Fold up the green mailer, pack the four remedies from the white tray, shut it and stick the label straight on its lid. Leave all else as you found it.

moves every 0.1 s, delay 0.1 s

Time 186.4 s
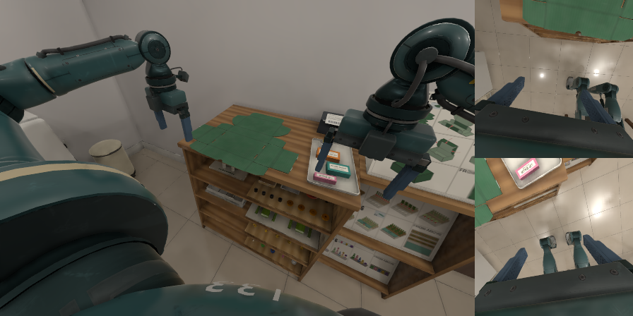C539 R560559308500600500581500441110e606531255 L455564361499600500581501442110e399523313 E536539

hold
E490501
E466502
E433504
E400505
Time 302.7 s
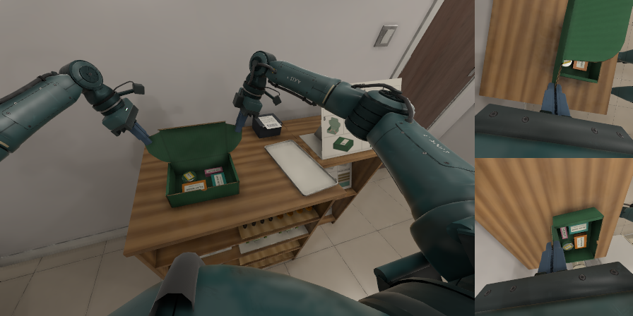C542 R503579378466594495523503403002e572539326 L430580359533594511525503403002e398543280 E485542

R500500495498519500500 L502500495498481499500
R499500493498525500500 L503500494498476499500
R499500491499527500500 L505500493498473499500
R498500491499527501500 L506500492498473499500
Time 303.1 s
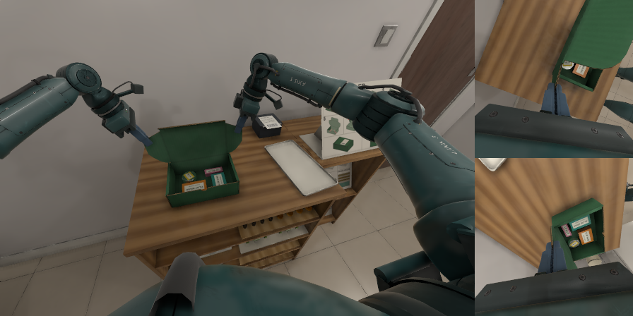C542 R503579376466594502497501400002e576539325 L431580357530594518549501413002e394544277 E485542

R497500491499527501500 L507500492499473499500
R496500491500527500500e508493498 L507501493498473500500e493496493
R495500491500528500500 L508501494498472499500
R495500491500527501500 L509501495498473499500
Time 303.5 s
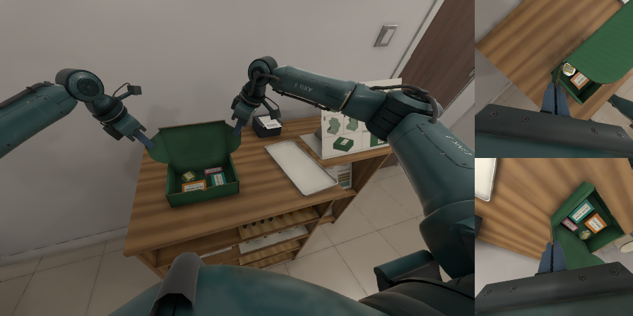C542 R502579372470594517453501412002e581536323 L434580354519594529582501443002e389544272 E485542

R494500492499527501500 L509501496498473499500
R493500494499527500500 L509501497498473499500
R492500494500527500500 L509501497498473499500
R492500495500527500500 L509502498498473499500
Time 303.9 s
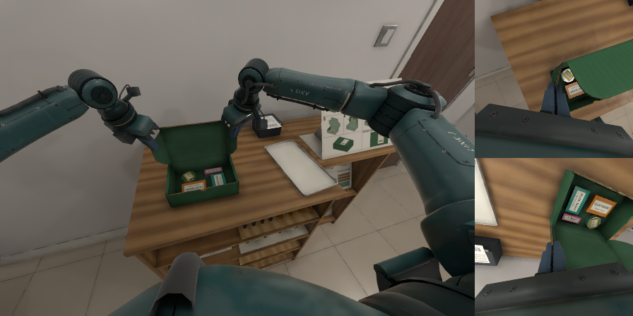C542 R499579369478594526425500434002e579535324 L437580353508594534597501476002e390543274 E485542

R492500496500527500500 L509502499498473499500
R492501496500526501500 L509502500498473499500
R494501496502521501500 L507503499500479499500
R496502495504515501500 L505504497503485500500
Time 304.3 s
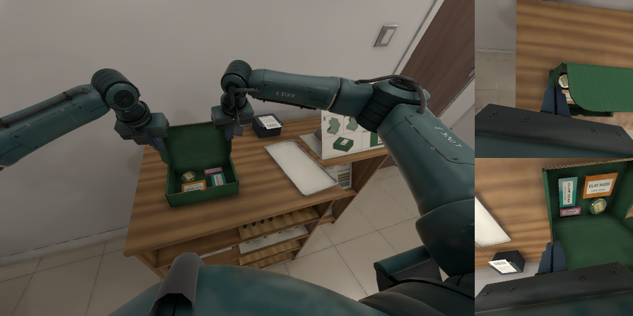C542 R496579366490594533404500472002e571533326 L442580353492593535598501520002e396542279 E485542

R499504493508508503500 L503506493507491501500e496502496
R502506490512504504500 L503508489510495502500e490503491
R504508487514501504500 L502510486513499502500
R504510486517499504500 L501512485516501503500
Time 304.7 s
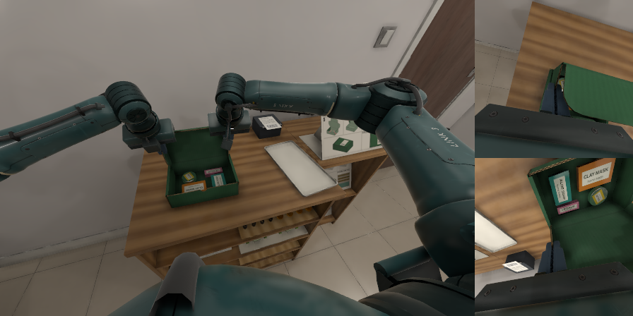C542 R495581363491589545402499482002e573534325 L443582350486588545595500530002e394544277 E485542

R505512486518497503500 L501514485517503504500
R506514485518496503500e513510497 L501515484517503505500
R506516486519496503500 L500517484518503506500
R505517487519496503500 L500518486518503506500
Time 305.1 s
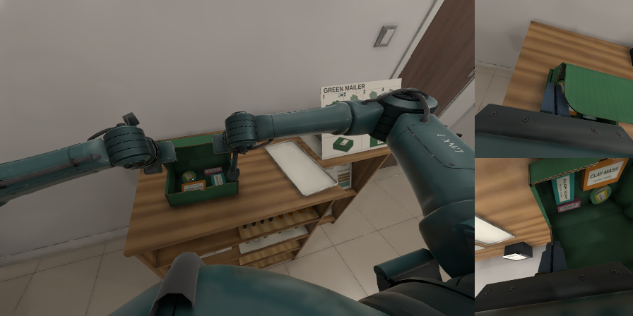C542 R497586357484569570403500477002e581540323 L445587343482569570597500525002e388551269 E485542

R503514491515498503500 L500515490514502504500
R501510493509500503500e496500502 L500511493510501502500
R500509495507500503500e484474506 L500509495508500501500e499508496
R498511493506499502500e464448508 L500509496507500501500
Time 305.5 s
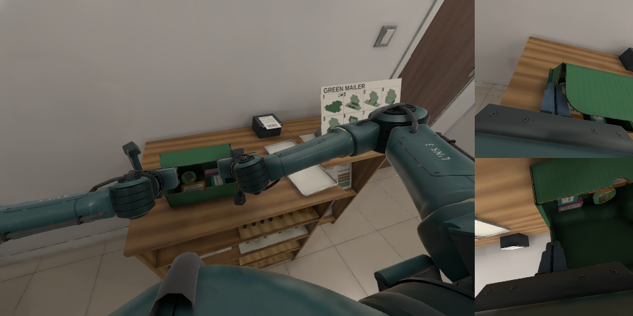C542 R498591353479551583403501475002e578539324 L445591339480551584597502522002e386557266 E485542

R502509496505500501500e450434504 L500508496506500501500
R505506499503500500500e463453499 L500505497503500500500
R505503501e488481498
hold
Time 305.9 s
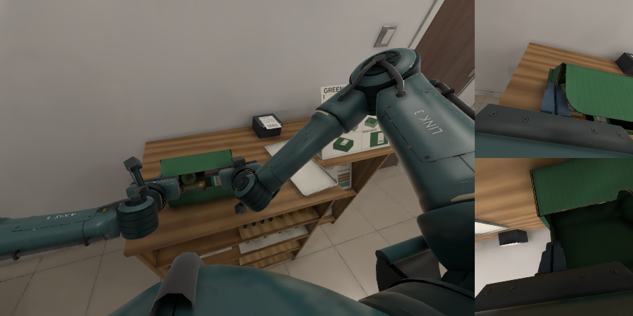C542 R498593352477543587404502474002e564521325 L446594338479543588597502522002e387559265 E485542

hold
L498501501500500499514
L498501500500500499510
hold
